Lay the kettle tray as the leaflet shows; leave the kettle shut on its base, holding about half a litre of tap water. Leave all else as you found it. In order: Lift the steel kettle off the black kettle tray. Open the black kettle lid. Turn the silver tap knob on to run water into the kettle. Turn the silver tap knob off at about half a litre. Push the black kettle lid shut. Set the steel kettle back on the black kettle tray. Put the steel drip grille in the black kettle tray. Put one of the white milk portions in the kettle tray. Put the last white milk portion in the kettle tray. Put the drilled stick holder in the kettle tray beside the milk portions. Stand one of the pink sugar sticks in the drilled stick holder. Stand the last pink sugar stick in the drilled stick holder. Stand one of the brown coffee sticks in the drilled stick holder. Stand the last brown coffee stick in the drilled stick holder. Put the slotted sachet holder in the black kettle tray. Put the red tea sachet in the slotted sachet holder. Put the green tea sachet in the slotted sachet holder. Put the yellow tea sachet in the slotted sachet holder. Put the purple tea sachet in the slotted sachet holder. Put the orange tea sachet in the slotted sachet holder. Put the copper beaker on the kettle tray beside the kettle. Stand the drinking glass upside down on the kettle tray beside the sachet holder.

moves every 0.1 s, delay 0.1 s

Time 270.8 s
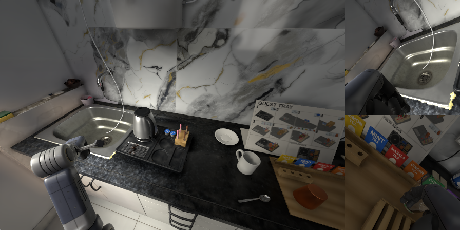C538 R689642285500600500531500595085t515497625i524597625m506597625r490539565l479540559e615605230 L402620336488597522548525416000t521456580i517452625m506456574r490460566l478461560e442640264

hold
R499499499
R498501497
R497506495
R497510495501499499500
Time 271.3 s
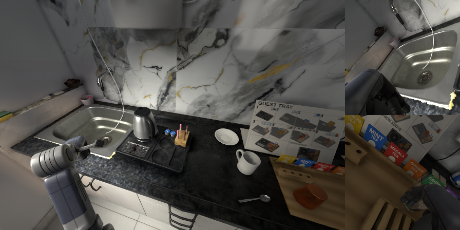C538 R689642285500600500531500595086t515496624i524598625m506597625r490540566l478539559e615606230 L402620336488597522548525416000t521456580i517452625m506456574r490460566l478461560e442640264

R498511497
R499511498500500500500
R499508499
R499504499
